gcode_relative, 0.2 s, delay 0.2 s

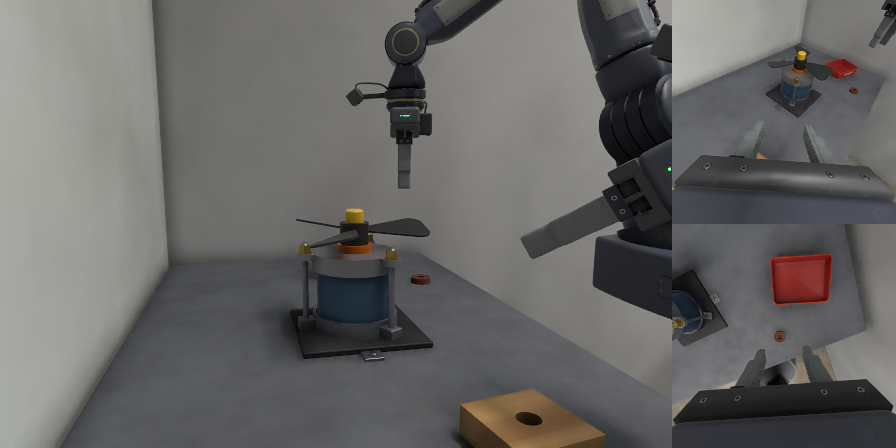R 321 -461 178, 0 0 -100, -54 -84 0, 52. L 443 -36 158, 35 -77 -53, -91 -41 0, 56. Base. Camera 790 266 235, -42 -90 -15, -91 42 -1

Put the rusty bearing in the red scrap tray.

T1 G91 G1 X-3.8 Y-4.1 Z-41.9 A0.2 B0.0 C-3.2 S51.8
